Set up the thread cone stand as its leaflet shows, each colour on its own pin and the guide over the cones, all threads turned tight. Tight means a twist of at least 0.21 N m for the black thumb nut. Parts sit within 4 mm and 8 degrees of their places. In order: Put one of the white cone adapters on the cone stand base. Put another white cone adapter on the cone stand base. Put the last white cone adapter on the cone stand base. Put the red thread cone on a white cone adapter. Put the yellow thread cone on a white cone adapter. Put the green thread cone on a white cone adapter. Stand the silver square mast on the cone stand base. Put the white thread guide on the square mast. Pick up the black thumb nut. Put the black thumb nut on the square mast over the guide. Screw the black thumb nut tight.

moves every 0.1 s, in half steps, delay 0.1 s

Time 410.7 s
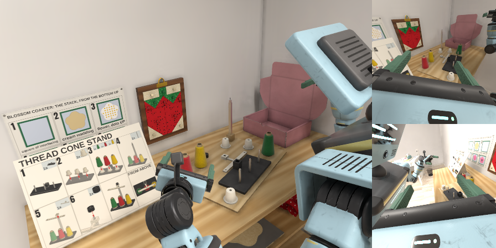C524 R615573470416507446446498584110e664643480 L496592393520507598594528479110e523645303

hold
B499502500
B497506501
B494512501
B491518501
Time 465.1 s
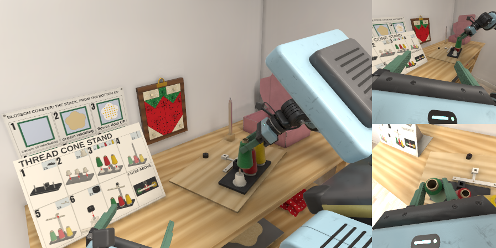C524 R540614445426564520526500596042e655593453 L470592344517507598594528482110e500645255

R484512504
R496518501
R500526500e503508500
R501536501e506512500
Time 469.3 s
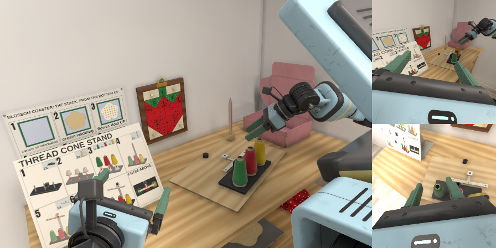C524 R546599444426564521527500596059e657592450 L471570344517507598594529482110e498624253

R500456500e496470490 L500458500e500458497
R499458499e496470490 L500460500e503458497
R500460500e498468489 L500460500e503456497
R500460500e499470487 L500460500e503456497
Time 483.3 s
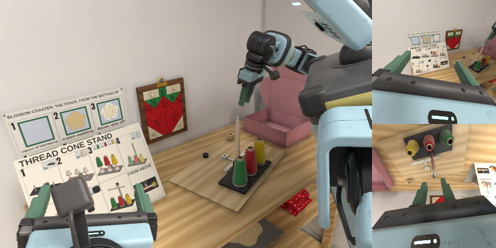C524 R548577467478596515436498423034e613551507 L463554318469507595592528528110e533605250

R504394504494500505500e513438490 Le500502500
R501394510493500510500e516448491
R498394516490500512500e516456491
R491418531487498510500e516472493
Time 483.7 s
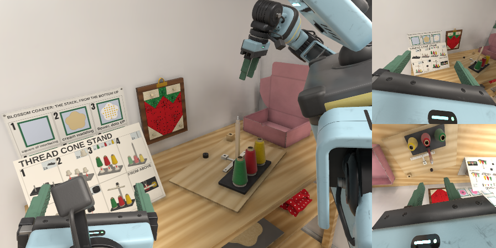C524 R549553468473596511437491423049e616537505 L463554317468507595592528528110e533605250

R477456552484498504500e510494499
R471512563486498497500e504518504
R471558557492498488500e500532508
R476590545498498483500e497534508
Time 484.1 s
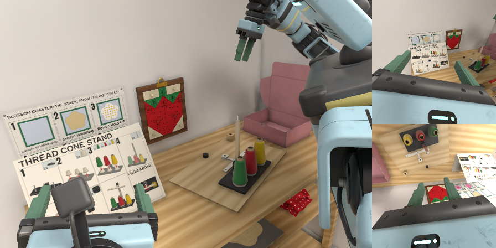C524 R545543477470595500438481424049e619536505 L463554317468507595592528528110e533605250

R481600535501498483500e498532507
R485602531502500484500
R486602526500500486500
R488602522500500486500
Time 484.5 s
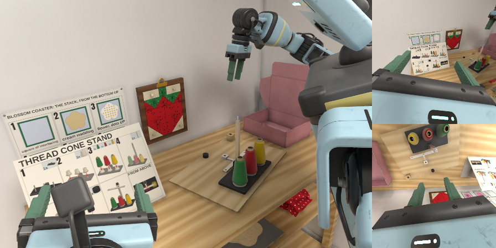C524 R541564486482598499437488423049e618543506 L463554317469507595592528528110e533605250

R488604522502500487500
R488604519502500490500
R490604515500500492500e493526501
R490604515500500492500
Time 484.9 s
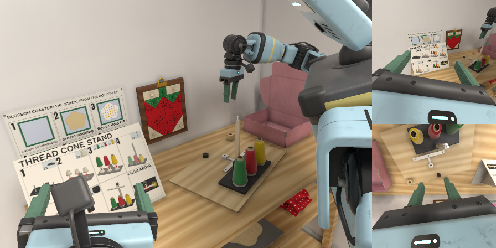C524 R538587491492600499436494423049e616551507 L463554317468507595592528528110e533605250

R490604515502500493500
R490606512502500496500
R490604510502500496500
R491604511
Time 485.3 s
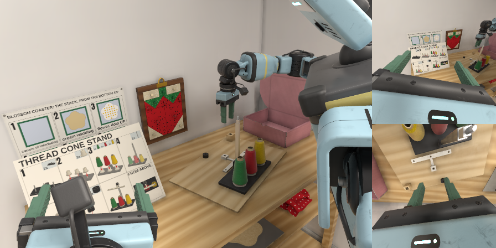C524 R536610494498600500436498423049e613557507 L463554317468507595592528528110e533605250

R490604510
R493594507500500500500
R494576505
R496554504500500500500
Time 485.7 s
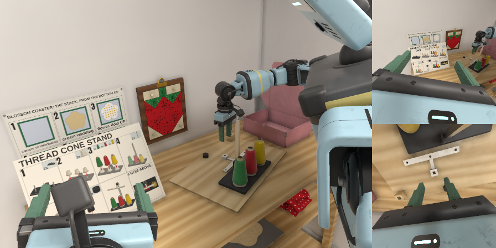C524 R534632496500600500436499423049e610566506 L463554317468507595592528528110e533605250

R497530503
R499512501
hold
hold
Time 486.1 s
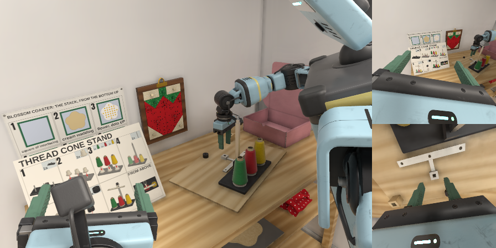C524 R533640497500600500436500423049e608569506 L463554317468507595592528528110e533605250

R500500500
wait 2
R500512500
R500526500
R500544500
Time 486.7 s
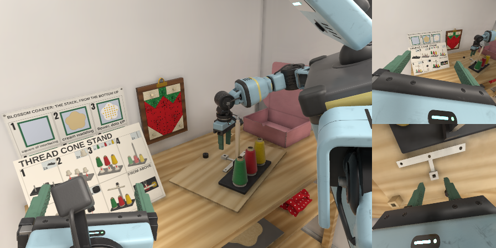C524 R533641496499600500436499423049e608569505 L463554317469507595592528528110e533605250

R499554501
R500554500
R500542500500500500460
R500526500500500500460
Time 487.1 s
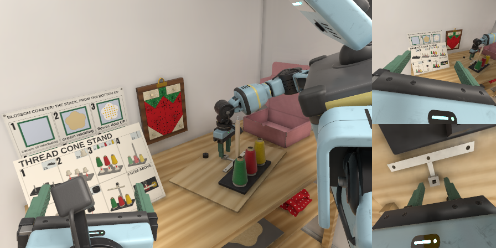C524 R533652497500600500436500423049e606573504 L463554317468507595592528528110e533605250

R499512501500500500460
R500504500500500500472
hold
hold
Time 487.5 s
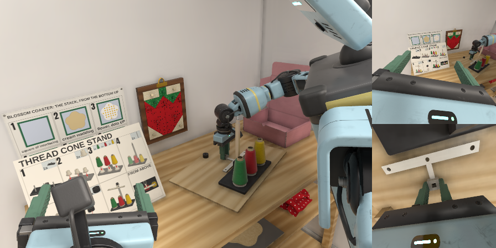C524 R533655497500600499436500423025e606575504 L463554317469507595592528528110e533605250

R500492500
R500474500
R500442500
R500416497
R500398497e511456509
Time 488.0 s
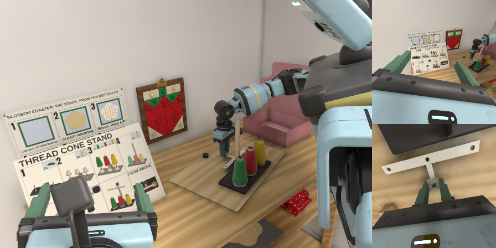C524 R533649497500600500436500423025e607573505 L463554318469507595592528528110e533605250

R502394496e510454507
R503392494
R504392493
R505392487
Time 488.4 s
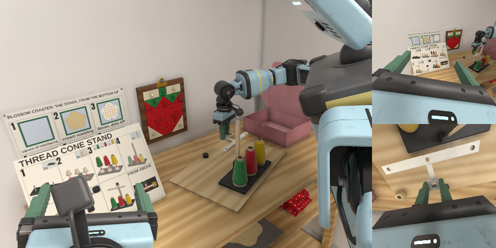C524 R533626496500600500436499423025e610563506 L463554317469507595592528528110e533604250

R506394486501500499500
R508396482
R509396478
R512398469e496458498
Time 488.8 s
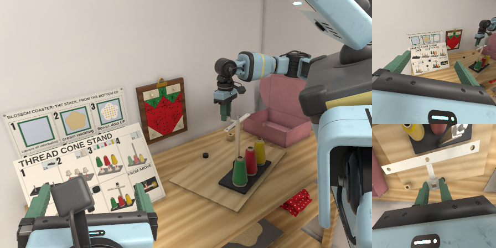C524 R535603493500600500436500423025e610556507 L463554317469507595592528528110e533604250

R515404461
R523426446
R528454433
R523502443
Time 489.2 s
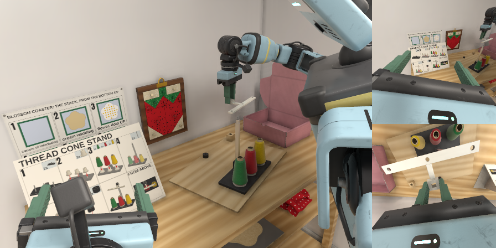C524 R538583484499600500436500423025e609548506 L463554317469507595592528528110e533605250

R513536461
R506540480
R502520493
R501508499
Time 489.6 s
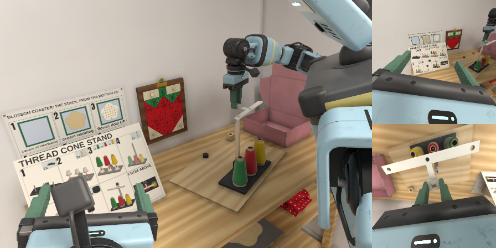C524 R542586475500600501436500423025e610550506 L463554318469507595592528528110e533605250

hold
hold
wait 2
R500502494
R502506487
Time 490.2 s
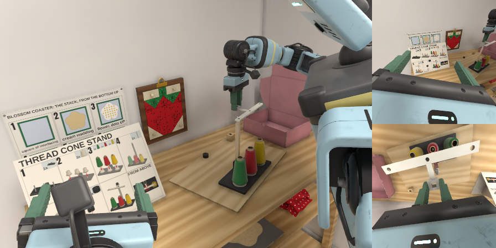C524 R542587474500600500436500423025e610550506 L463554317469507595592528528110e533605250

R502508482
R502512482
R500514486
R502516493
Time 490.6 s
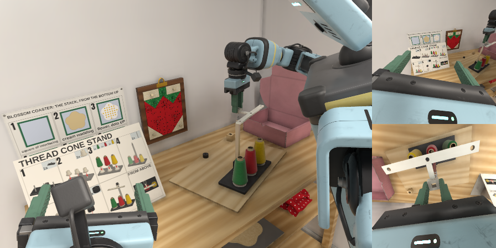C524 R542589471500600500436500423025e609551506 L463554317469507595592528528110e533605250

R500522497
R500528500
R500534500e507506502
R500534500
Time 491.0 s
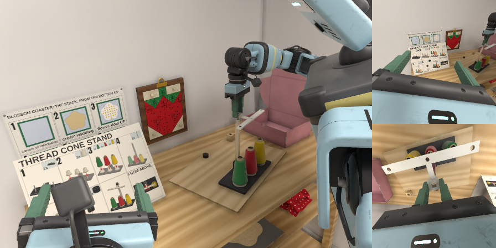C524 R542594470500600500436500423025e609552506 L463554317469507595592528528110e533605250

R500524500
R500516500
R500508500
hold
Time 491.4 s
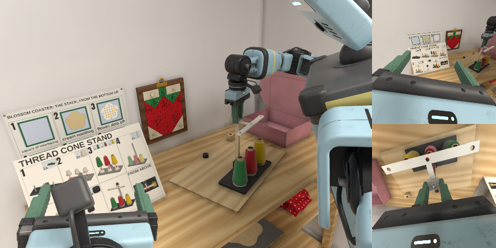C524 R542599470500600500436500423025e610554507 L463554317469507595592528528110e533605250

hold
R501506501499500499518
hold
R500506500500500500500
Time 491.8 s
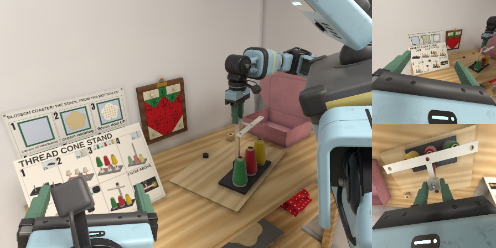C524 R542600470500600500436500423036e610554507 L463554317469507595592528528110e533605250

hold
R500496500
R500488500
R500476500
